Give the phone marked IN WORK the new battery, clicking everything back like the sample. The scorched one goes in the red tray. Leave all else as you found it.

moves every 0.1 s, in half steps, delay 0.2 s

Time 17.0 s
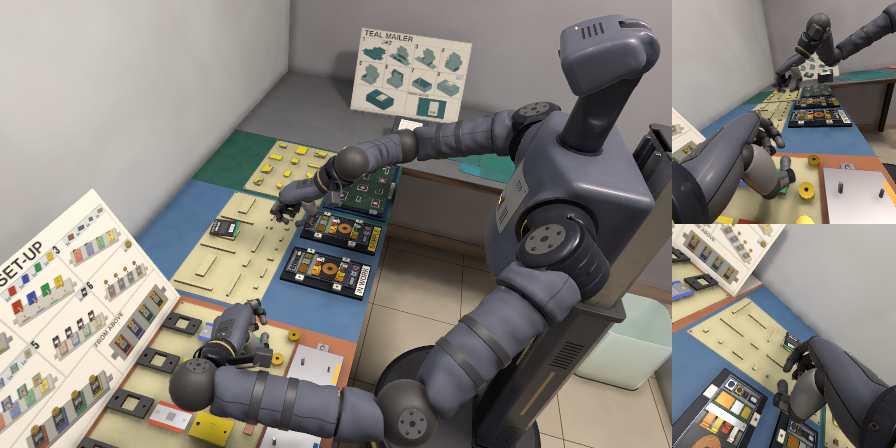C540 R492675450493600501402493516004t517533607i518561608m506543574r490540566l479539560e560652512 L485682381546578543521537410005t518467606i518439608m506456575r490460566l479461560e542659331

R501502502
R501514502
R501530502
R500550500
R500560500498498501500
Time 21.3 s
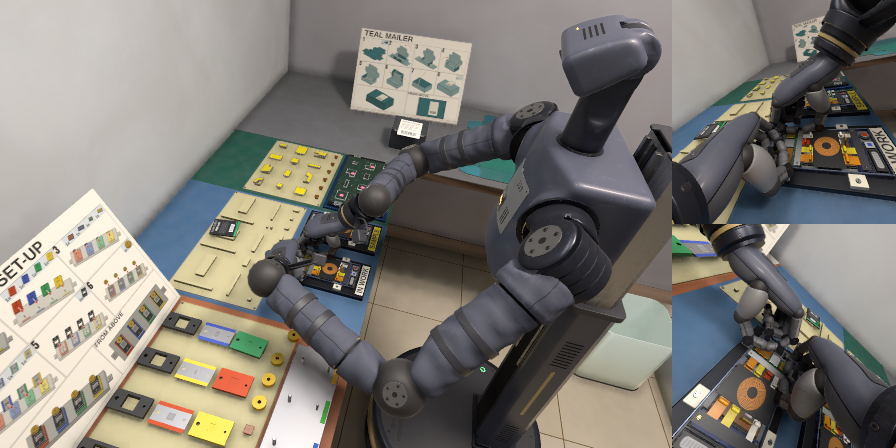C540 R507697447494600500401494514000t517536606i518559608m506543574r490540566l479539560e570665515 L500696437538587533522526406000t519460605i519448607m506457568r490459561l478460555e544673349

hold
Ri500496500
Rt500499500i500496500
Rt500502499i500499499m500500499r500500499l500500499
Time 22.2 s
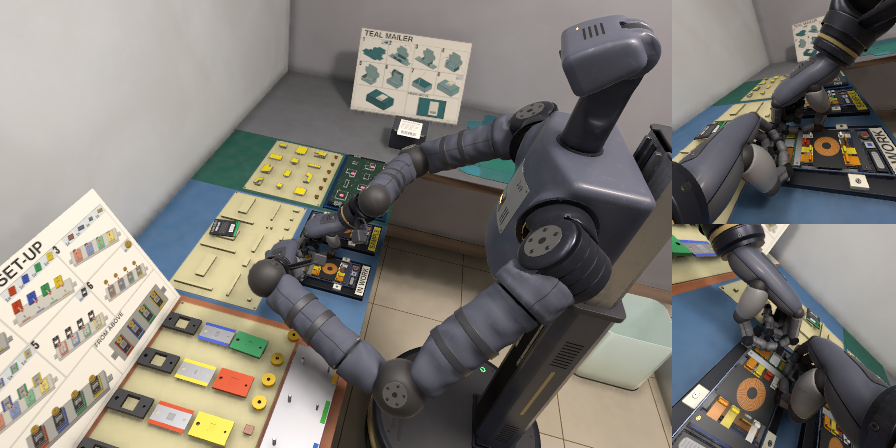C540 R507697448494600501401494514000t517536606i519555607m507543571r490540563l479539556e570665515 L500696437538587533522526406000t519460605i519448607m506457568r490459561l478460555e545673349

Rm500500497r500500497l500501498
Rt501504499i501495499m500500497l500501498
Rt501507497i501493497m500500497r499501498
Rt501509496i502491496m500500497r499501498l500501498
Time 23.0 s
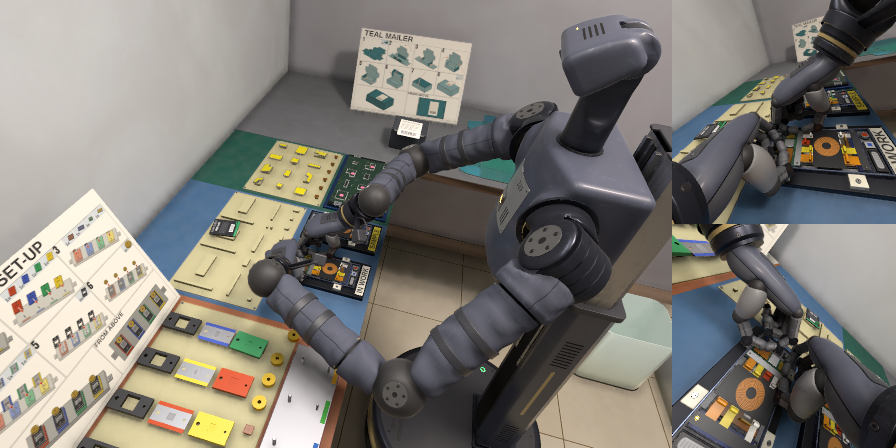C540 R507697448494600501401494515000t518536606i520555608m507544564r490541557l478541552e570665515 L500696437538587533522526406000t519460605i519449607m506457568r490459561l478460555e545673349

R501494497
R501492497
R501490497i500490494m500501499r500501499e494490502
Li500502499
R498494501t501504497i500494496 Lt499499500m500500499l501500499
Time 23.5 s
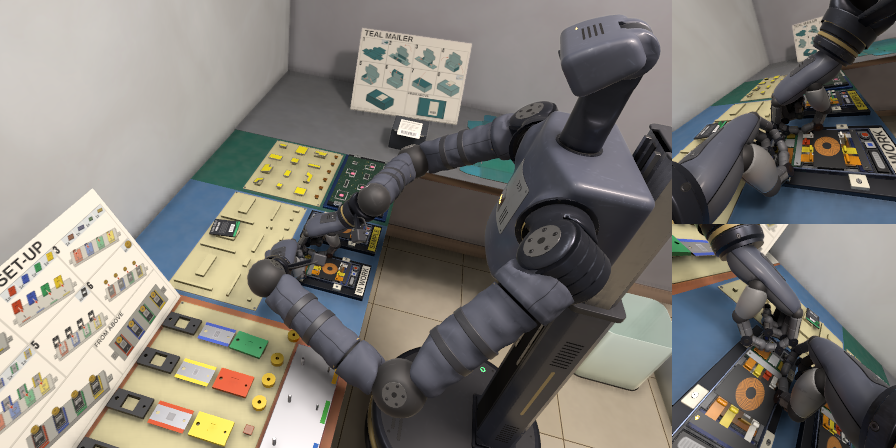C540 R507696448495600501401495515000t518536606i520555608m507544564r490542557l478542551e570664515 L500696437538587533522526406000t519460605i520448608m506457568r490459561l478460555e545673349

R498494501t501503498i501496497m500500501
R498494501i501496498r500500501l501500501
R500494500m500499502
hold
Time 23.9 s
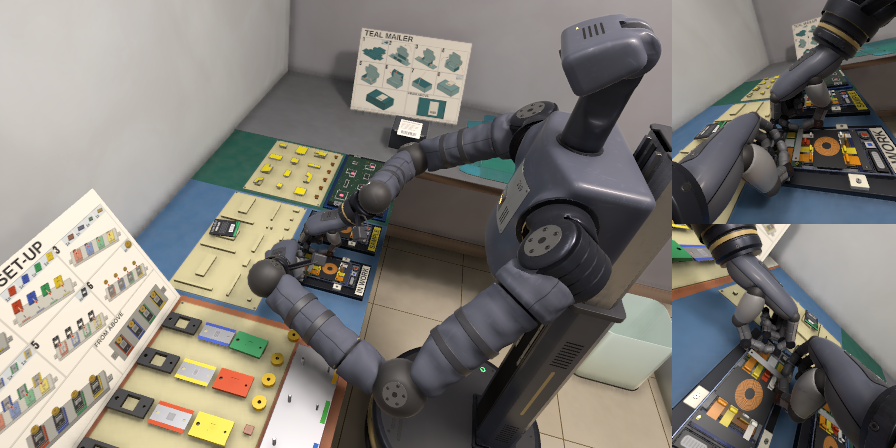C540 R507694447495600501401495514000t518536606i519554607m507545563r490543556l478542551e569663516 L500696437538586533522526406000t519460605i520449607m506457568r490459561l479460555e545673349

hold
hold
R499496503 L497496495t499500500i500500499m500500501l500500501
R499490510 L491482487t499504501i500496500m500500503r500500502l500500502
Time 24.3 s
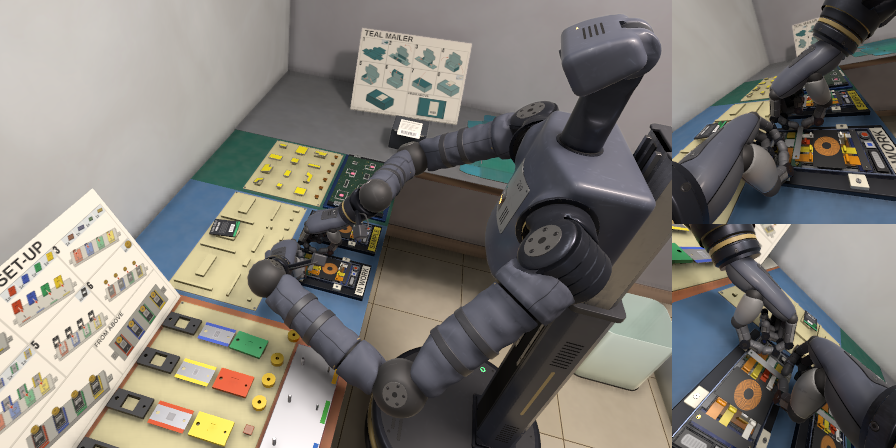C540 R507694447495600501401495514000t518535606i519554608m507544565r490543557l479542552e569663516 L500696437538586533522526406000t519460605i520449607m506457568r490459561l479460555e545673349

R495484518 L483466463503500498500t499507502i499491501m500500506l500500503
R489482527 L478460438505500497500t499507501i498490501m500500506r500500502
R476488547503500501500 L476468417506502498500r500500502l500500502
R462496569 L475480406508502497500i499498500r500500502
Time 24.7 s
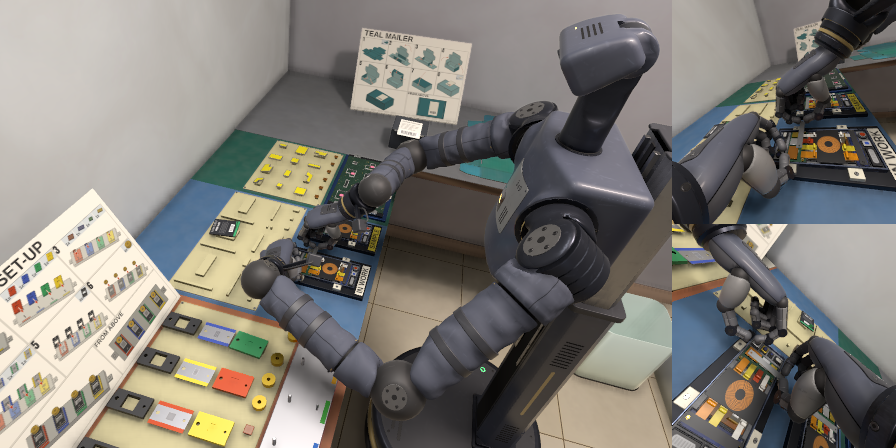C540 R506690452495600501401495514000t518535606i519554608m507544565r490543557l479542552e569662518 L496689426539585535522528407004t517467606i519439608m506457574r490459563l478460558e544670345

R455500583503500498500 L475484401508502494500r500500502
R454500586 L475486401507504496500l501501501
R454500586503500501500r500500501l500499501e512474540 L477484400507504496500r500501501
R451498585503500501500m500500501 L477484400507502496500e495472467
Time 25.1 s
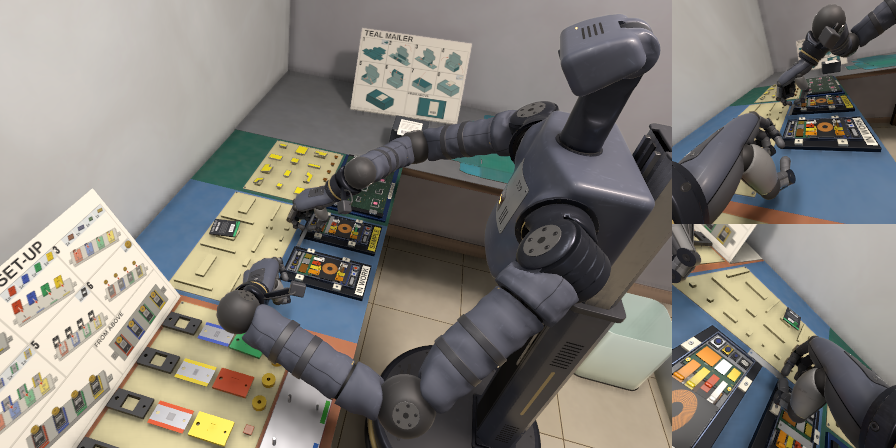C540 R496690470496600503401495514000t518535606i519554608m507544565r490543557l479542552e572658527 L490685405542582539521533408005t517468606i518438608m506457575r490459565l478461559e545666337

R451500585503500501500 L475486406507502496500t500499500
R454500586503500501500r500499501 L478486416505502497500
R454500586504498499500m500500501l500500501 L485490438503502498500
R454500586 L491494461503502498500
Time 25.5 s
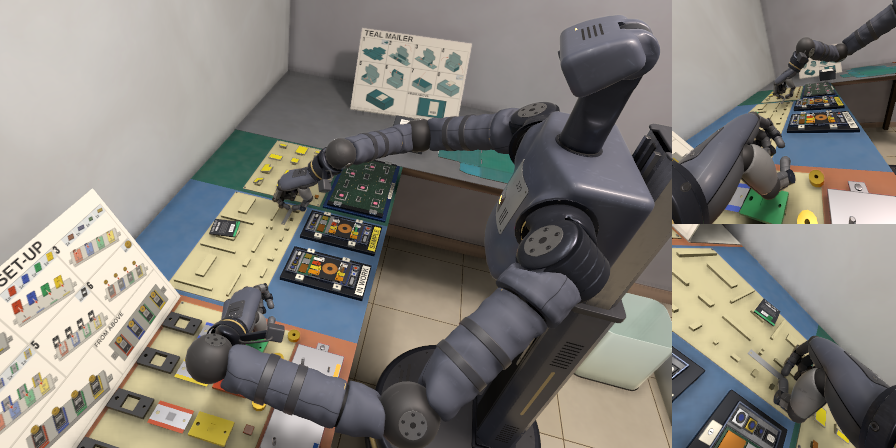C540 R486690487496600505401495514000t518535606i519554608m507544566r490542558l478541553e574653533 L486682387545579542521537409005t517468606i518438608m506457575r490460566l479461559e543661331

R455508580503500501500m500500502r500500501l501500501 L495498482
R460522573l501499501 L498498494
R476536543r500500501 L500500500
R493546514t500503499m500500501r500500501l500500501
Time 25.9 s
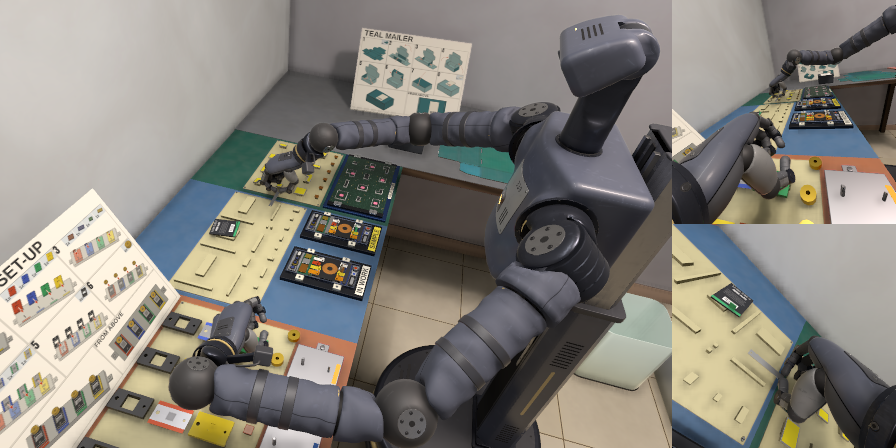C540 R476692505497600507401496513000t518535606i519554608m507544567r490542560l479540554e574650535 L485681381546578543521538410005t517467606i518438608m506457575r490460566l479461559e542659331

R502540499l500500501
R501526497
R499512498m500500499r500500499l500500499
R502504499m500500498
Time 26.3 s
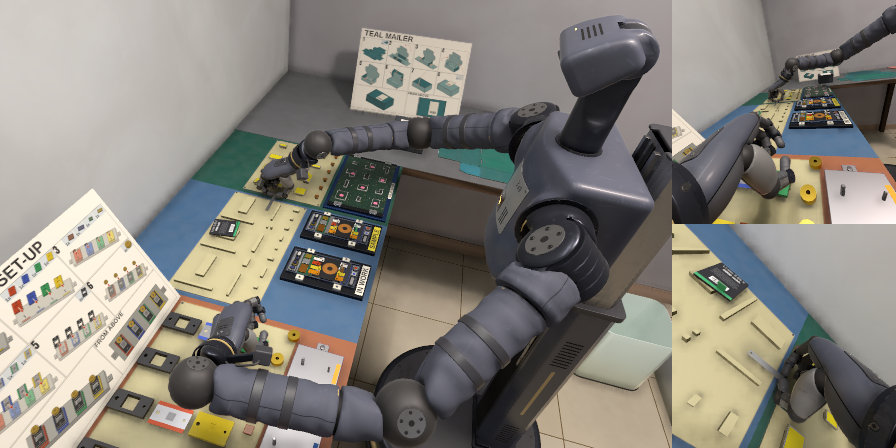C540 R475700507496600507401495513000t518535606i519554608m507544568r490542561l479540555e575653534 L485682381546578543521538410005t517467606i518438608m506457575r490460566l479461559e542659331

Rr500501498l500501498
Rm500500498
Ri500497498m500500499
Rt500501499i500499499m500500501r500499500l500500501
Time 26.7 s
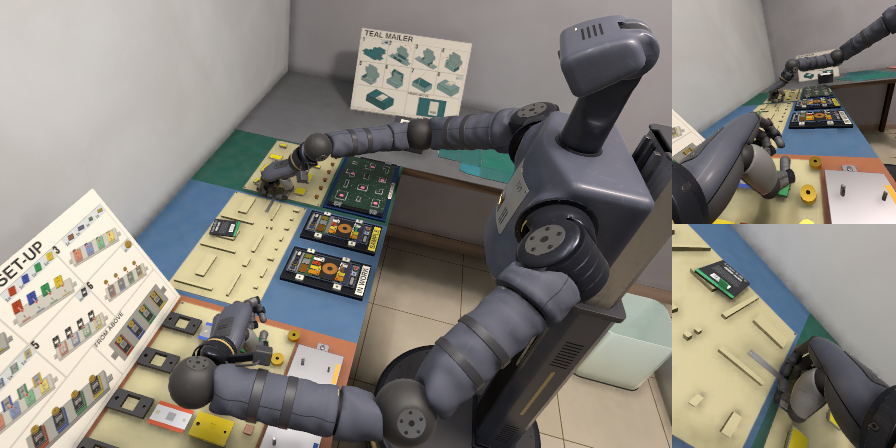C540 R475701507496600507401495513000t518535607i519554608m507544566r490542559l478541553e575653534 L485681381546578543521538410005t517467606i518438608m506457575r490460566l479461559e542659331

Rt500499500i500501500m500500501r500499501l500499501
Rt500498500i500502500
Rt500496500i500504500
Rt500495501i500505500
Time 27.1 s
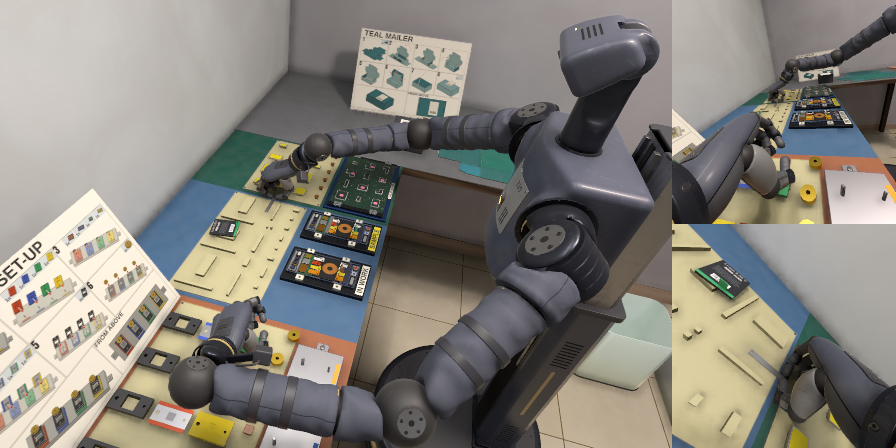C540 R475701507496600507401495513000t518534606i519555608m507544566r490541559l478540554e575653534 L485682381546578543521538410005t517467606i518438608m506457575r490460566l479461559e542659331

Rt500495500i499509500m500500504r500500502l500500502
Rt500498500i499507500m500499505l501499503
Rm500500505l501498503
Rm499500504r500500502l501499503
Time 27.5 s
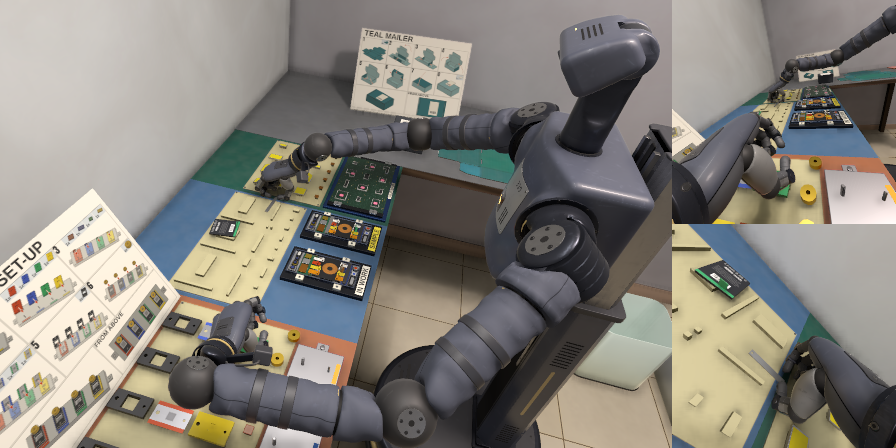C540 R475701507496600507401495513010t517529607i518563608m507544570r490541561l478540556e575653534 L485682381546578543521538410005t517467606i518438608m506457575r490460566l479461559e542659331

hold
Rr499500502
Rm500500501r499500502l500500501
Rr500500502
hold
R500500500502500499500r500499501
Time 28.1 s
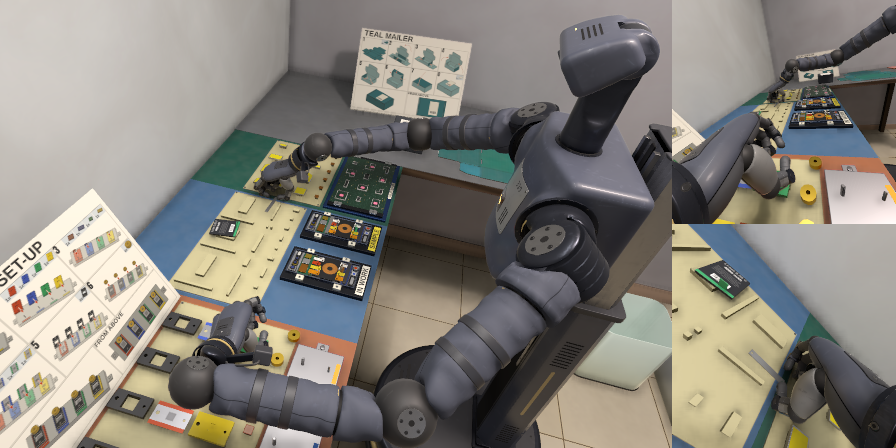C540 R475701507496600507401495513010t518529607i518565608m506544574r490541565l479539559e575653534 L485682381546578543521538410005t517467606i518438608m506457575r490460566l479461559e542659331

R500500500504500499500r500499501e494492499
R500500500509500499500
R500498500517500496500
R499498498521500496500
